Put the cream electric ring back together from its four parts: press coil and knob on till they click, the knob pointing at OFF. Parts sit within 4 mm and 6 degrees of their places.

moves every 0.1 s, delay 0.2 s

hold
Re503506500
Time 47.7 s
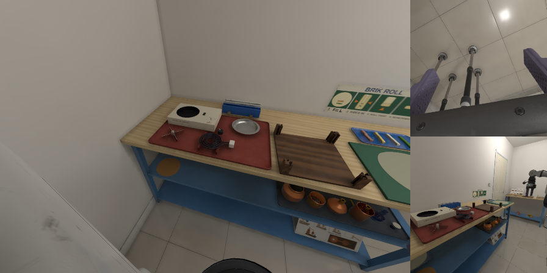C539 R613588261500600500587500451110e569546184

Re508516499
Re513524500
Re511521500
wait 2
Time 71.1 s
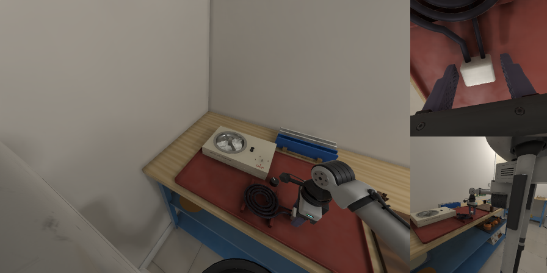C539 R580636304500600500550500587055e597580215

R500500500500500500460
R500500500500500500460
hold
R500500500500500500460
R500500500500500500464
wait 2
R499489501
R498478504e501484505
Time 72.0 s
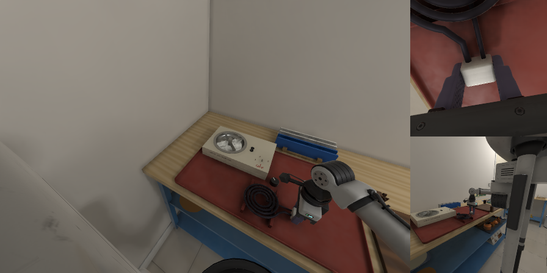C539 R580636304500600500550500587036e597581215

R496465514
R492460527
R488463544
R484473555e508482560
R482483563e504484568
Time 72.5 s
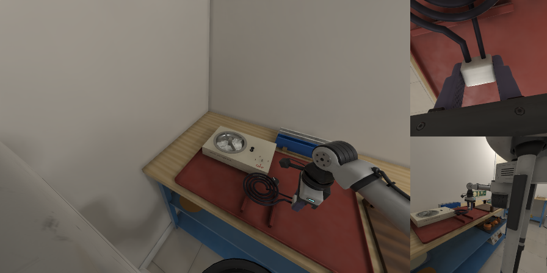C539 R578624310501600500550500587036e598573222

R481490564e499489569
R482496565e495496567
R482499566e490498566
R482501566e486500563
R481501565502500500500e481498561
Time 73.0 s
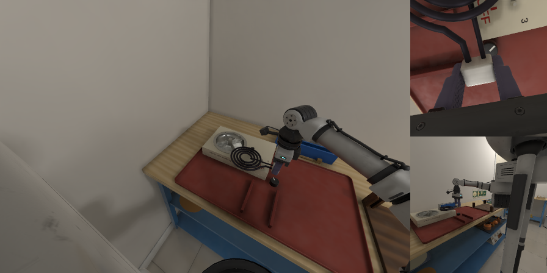C539 R569616339500600499550501587036e599567255

R483501560
R486501553
R490501541
R493501528
R497501514
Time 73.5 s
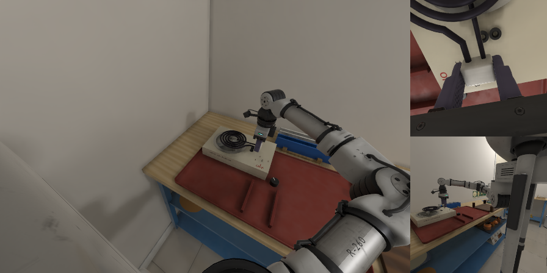C539 R560617372501600499550500587036e589566284

hold
hold
hold
hold
R498503500
R497507500501500501500
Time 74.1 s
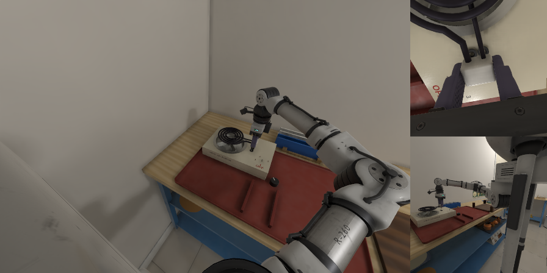C539 R558617377501600500550500587036e586567291

R498511500
R500512500500500501500e501504500
R500513500e501503499
R500512500
R500512500
